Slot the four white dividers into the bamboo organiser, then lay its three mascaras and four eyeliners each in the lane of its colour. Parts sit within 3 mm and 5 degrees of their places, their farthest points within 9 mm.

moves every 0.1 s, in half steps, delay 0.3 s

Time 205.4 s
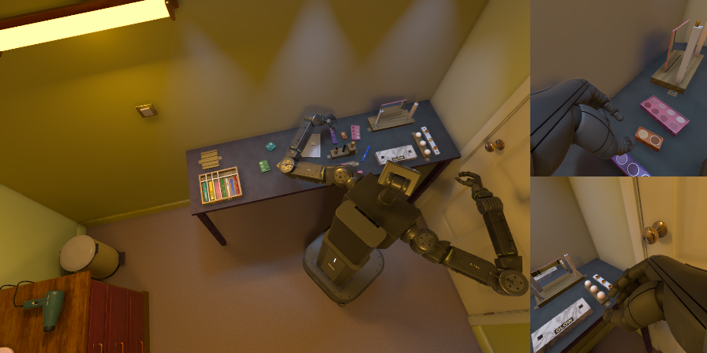C562 R695830417446558562575500566014t513526604i520552605m505552606r491533556l482533550e701817300 L574871525554580474458499409014t513479605i513442606m505463562r492467556l482467550e505855451

L583516469504580502500
L581514465506578502500
L569512465506568502500e555422579
L555510469504558502500e551440561
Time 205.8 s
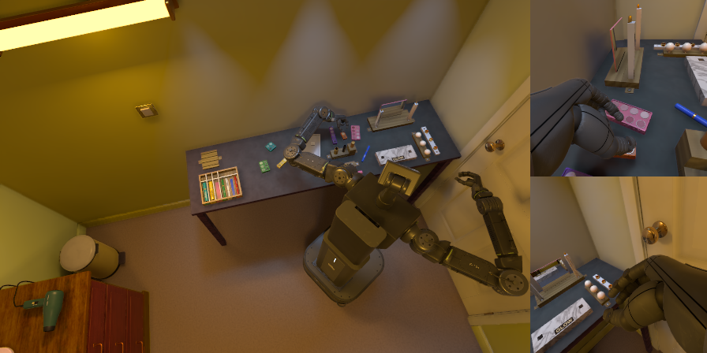C562 R695830417446558562575500566014t513526604i520552605m505552606r491533556l482533550e701817300 L587874521536581454422499437014t513479605i513442606m505463562r492467556l482467550e510848465

L542508473504548500500
L542508473504546500500
L549510469504550500500e567544533
L557510465504556500500e577528539
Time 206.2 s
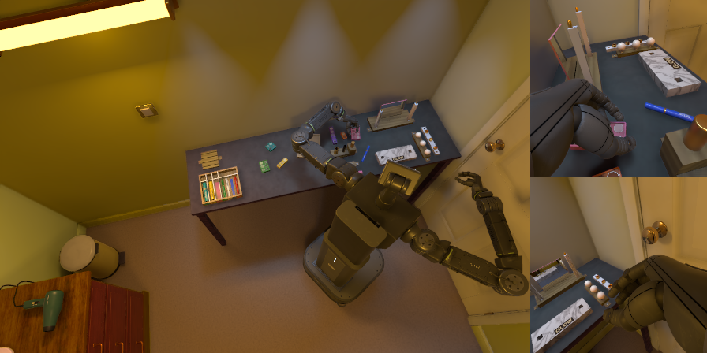C562 R696830417446558562575500566014t513526604i520552605m505552606r491533556l482533550e701817300 L598876516516583446404500472014t513479605i513442606m505463562r492467556l482467550e519836478

L563512461504558500500e579490545
L563516459504558500500e579462547
L559522459506558498500e581450545
L557530459506558498500e589454541
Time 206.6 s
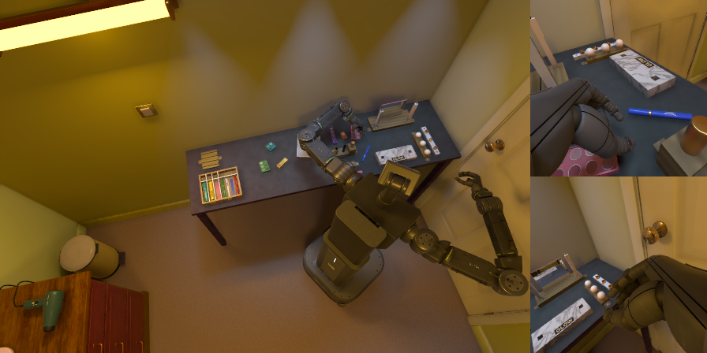C562 R695830417446558562575500566014t513526604i520552605m505552606r491533556l482533550e701817300 L605878511500584445400500500014t513479605i513442606m505463562r492467556l482467550e528841484

L555536459506554498500e593462536
L543530469504542500500e578468525
L528518478504528500500
L512508488
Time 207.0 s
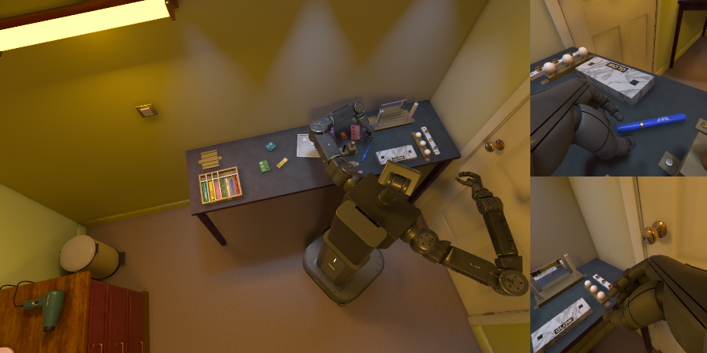C562 R696830417446558562575500566014t513526604i520552605m505552606r491533556l482533550e701817299 L615883505483585450406501533014t513479605i513442606m505463562r492467556l482467550e542835492

hold
L500500496
hold
hold
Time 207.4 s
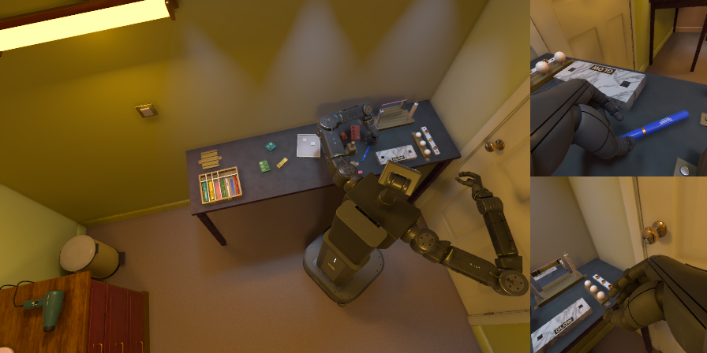C562 R696830417446558562575500566014t513526604i520552605m505552606r491533556l482533550e701817299 L620886501476586455412500548014t513479605i513442606m505463562r492467556l482467550e552831495

hold
L500502496
L500506496
L500516496
L500526496
L500534498
